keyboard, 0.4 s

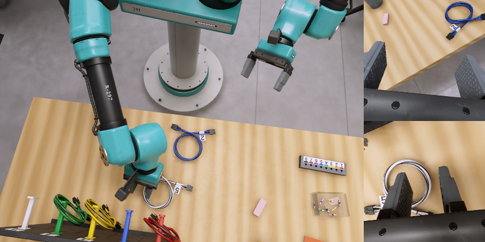R -111 793 64, -16 84 -52, -95 1 30, 38. L 228 679 355, -42 45 -79, -71 38 60, 94. Camera 868, 0 95 32, 100 0 0

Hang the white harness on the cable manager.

R> d1 f36 s3 i8 l2
